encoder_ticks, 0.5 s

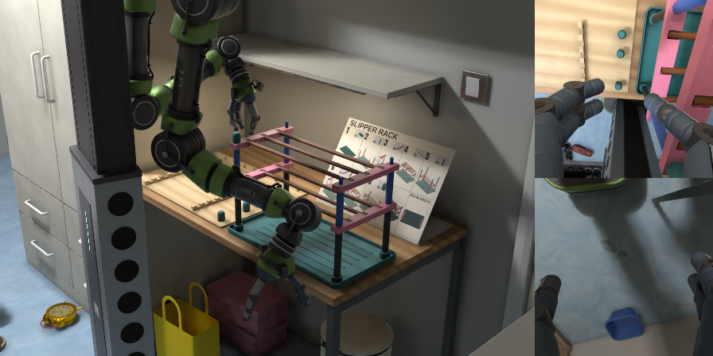R joints 53 -20 97 -31 -102 -52, 152 -407 79, 0 0 -100, 100 0 0, 126, tips 0 -75 146, 12 74 147, -12 74 147. L joints 14 -14 129 43 -107 106, 371 217 298, 3 1 -100, 24 -97 0, 40, tips 0 29 145, 12 -28 147, -12 -28 146. Torso joints 839. Base. Camera -502 -1652 1007, 42 82 -39, 89 -45 0
2648,1823,3153,1690,886,1451,126,0,-75,146,12,74,147,-12,74,147,2202,1892,3519,2532,826,3256,40,0,29,145,12,-28,147,-12,-28,146,839,0,0,2048

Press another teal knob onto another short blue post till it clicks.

2647,1823,3152,1690,885,1452,126,0,-75,146,12,74,147,-12,74,147,2267,1892,3264,2507,967,3058,40,0,29,145,12,-28,147,-12,-28,146,839,0,0,2048
